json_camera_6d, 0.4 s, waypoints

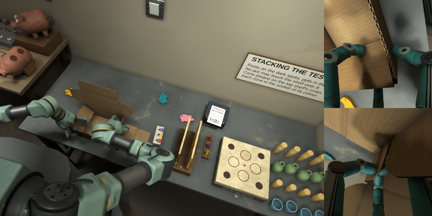R -219 91 1102, 11 -6 99, -96 -25 9, 0, tips 0 -11 132, 5 4 132, -6 4 132. L -432 100 1089, 20 45 87, -16 89 -42, 57, tips 0 37 144, 32 -16 143, -31 -17 144. Base. Camera 1034, 6 -54 -84
{"right": {"position": [-0.219, 0.091, 1.102], "rotation": [-0.244, 0.966, 0.089, -0.963, -0.252, 0.095], "gripper": 0.000, "thumb": [0.000, -0.011, 0.132], "index": [0.005, 0.004, 0.132], "middle": [-0.006, 0.004, 0.132]}, "left": {"position": [-0.432, 0.100, 1.089], "rotation": [0.966, 0.053, -0.253, -0.159, 0.893, -0.422], "gripper": 0.057, "thumb": [0.000, 0.037, 0.144], "index": [0.032, -0.016, 0.143], "middle": [-0.031, -0.017, 0.144]}, "base": [0.000, 0.000, 0.000]}

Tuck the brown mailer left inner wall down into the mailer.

{"right": {"position": [-0.220, 0.092, 1.103], "rotation": [-0.243, 0.966, 0.088, -0.963, -0.251, 0.095], "gripper": 0.000, "thumb": [0.000, 0.000, 0.124], "index": [-0.009, -0.005, 0.119], "middle": [0.008, -0.005, 0.119]}, "left": {"position": [-0.436, 0.102, 1.090], "rotation": [0.966, 0.108, -0.236, -0.201, 0.887, -0.415], "gripper": 0.052, "thumb": [0.000, 0.035, 0.143], "index": [0.029, -0.015, 0.142], "middle": [-0.029, -0.017, 0.143]}, "base": [0.000, 0.000, 0.000]}
